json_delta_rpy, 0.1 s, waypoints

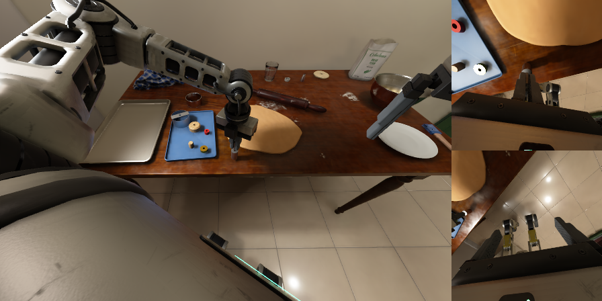R 378 -141 1054, 0 0 -100, 0 -100 0, 110. L 406 178 833, 0 0 -100, 2 -100 0, 7. Head 30 52. Camera 105 38 1223, 53 31 -78, 51 -86 0

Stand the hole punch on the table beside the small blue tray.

{"right": {"position": {"x": -0.1, "y": 0.2, "z": 0.0}, "rotation": {"roll": 0.0, "pitch": 0.0, "yaw": -0.2}}, "left": {"position": {"x": 0.2, "y": -0.3, "z": -3.0}, "grip": 0.00}, "head": {"pan": -0.1, "tilt": 0.0}}
